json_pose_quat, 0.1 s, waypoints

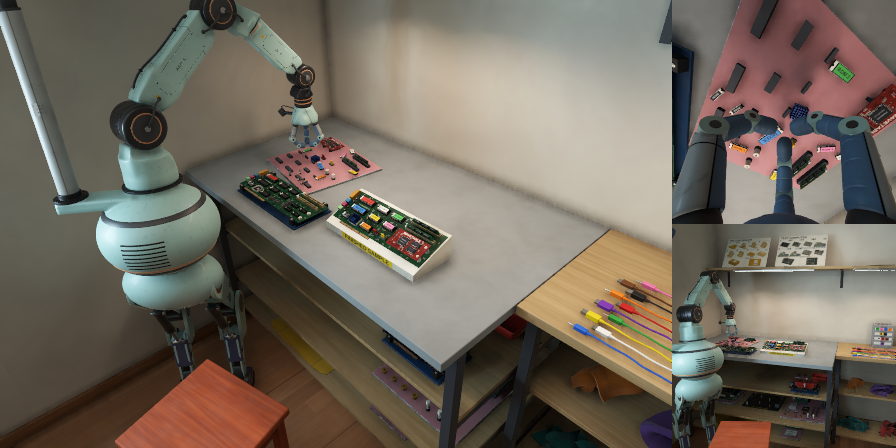R 301 -437 76, 0 1 -100, 50 -87 -1, 16, tips 0 -17 133, 13 8 132, -14 9 132. Base. Camera -1304 -469 805, 83 -2 -55, -7 -100 -6
{"arm": {"position": [0.301, -0.437, 0.076], "rotation": [0.003, -0.966, -0.258, 0.000], "gripper": 0.016, "thumb": [0.000, -0.017, 0.133], "index": [0.013, 0.008, 0.132], "middle": [-0.014, 0.009, 0.132]}, "base": [0.000, 0.000, 0.000]}

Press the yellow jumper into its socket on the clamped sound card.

{"arm": {"position": [0.270, -0.529, 0.069], "rotation": [0.001, -0.973, -0.231, 0.002], "gripper": 0.017, "thumb": [0.000, -0.016, 0.133], "index": [0.014, 0.008, 0.132], "middle": [-0.013, 0.009, 0.132]}}
